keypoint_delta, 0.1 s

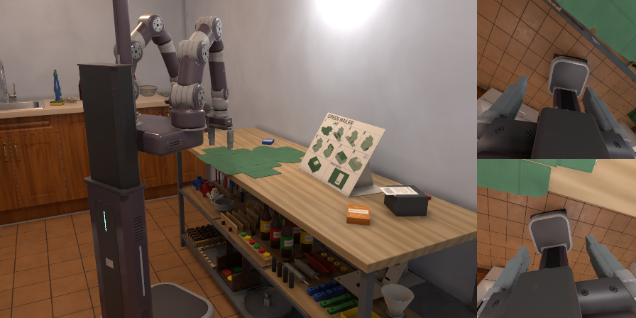R -80 437 1738, 0 100 0, 79 0 -62, 94. L -284 394 1945, 0 100 0, 79 0 -62, 94. Base. Camera 602, 0 28 96, 100 1 0

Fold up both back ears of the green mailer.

R500500499499499501499500501 L500500499499499501499499501 B515528472
